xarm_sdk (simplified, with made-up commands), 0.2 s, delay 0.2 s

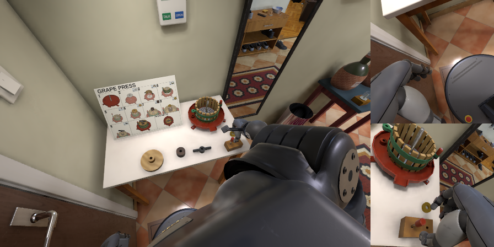R 247 -497 125, 0 0 -100, 73 -68 0, 29, tips 15 16 124, 15 77 125, 7 44 74, -10 40 66, -22 39 60. L 180 129 60, -48 -8 -87, -87 13 47, 96, tips 15 12 123, 21 -106 124, 4 -106 125, -13 -107 122, -28 -104 102. Base. Head -39 53. Camera 89 -76 743, 48 -36 -80, -63 -78 -2
right.set_servo_cartesian([247.3, -497.2, 125.3, -179.9, -0.2, 47.0])
right.set_gripper_position(256)
right.move_thumb(14.9, 16.5, 124.1)
right.move_index(15.3, 77.1, 125.1)
right.move_middle(6.6, 43.9, 73.8)
right.move_ring(-10.1, 40.4, 66.0)
right.move_little(-21.7, 38.7, 59.8)
left.set_servo_cartesian([180.0, 129.3, 59.7, 151.8, -7.6, -94.2])
left.set_gripper_position(850)
left.move_thumb(15.1, 12.0, 123.1)
left.move_index(21.1, -105.7, 124.2)
left.move_middle(4.0, -106.3, 125.3)
left.move_ring(-12.5, -106.9, 121.6)
left.move_little(-28.1, -104.4, 102.2)
base.move(0.0, 0.0, 0.0)
head.move(-38.9, 52.9)

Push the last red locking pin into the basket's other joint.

right.set_servo_cartesian([247.6, -497.4, 122.3, -180.0, -0.2, 47.1])
right.set_gripper_position(239)
right.move_thumb(14.8, 19.1, 124.1)
right.move_index(15.3, 75.1, 125.1)
right.move_middle(6.6, 43.9, 73.5)
right.move_little(-21.5, 38.7, 59.8)
left.set_servo_cartesian([180.1, 129.6, 59.6, 151.8, -7.6, -94.2])
left.move_middle(4.0, -106.2, 125.3)
base.move(-0.1, 0.0, 0.0)
